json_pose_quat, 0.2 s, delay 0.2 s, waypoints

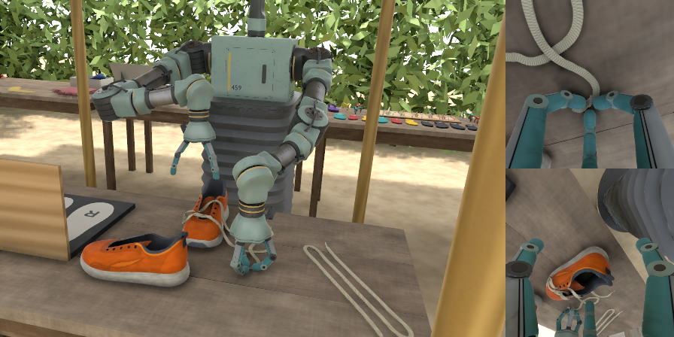R 353 -83 127, 5 6 -100, -37 93 4, 142, tips 0 -82 146, 71 41 146, -71 41 146. L 641 140 -7, 0 0 -100, -15 99 0, 14, tips 0 14 132, 14 -8 132, -13 -7 132. Base. Camera 1478 313 535, -93 -19 -32, -22 97 5
{"right": {"position": [0.353, -0.083, 0.127], "rotation": [0.032, -0.190, 0.981, 0.025], "gripper": 0.142, "thumb": [0.000, -0.082, 0.146], "index": [0.071, 0.041, 0.146], "middle": [-0.071, 0.041, 0.146]}, "left": {"position": [0.641, 0.140, -0.007], "rotation": [0.001, 0.077, -0.997, 0.000], "gripper": 0.014, "thumb": [0.000, 0.014, 0.132], "index": [0.014, -0.008, 0.132], "middle": [-0.013, -0.007, 0.132]}, "base": [0.000, 0.000, 0.000]}

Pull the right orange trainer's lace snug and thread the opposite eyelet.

{"right": {"position": [0.353, -0.082, 0.127], "middle": [-0.070, 0.041, 0.146]}, "left": {"position": [0.640, 0.141, -0.005], "gripper": 0.015, "thumb": [0.000, 0.015, 0.133], "index": [0.013, -0.007, 0.132]}}
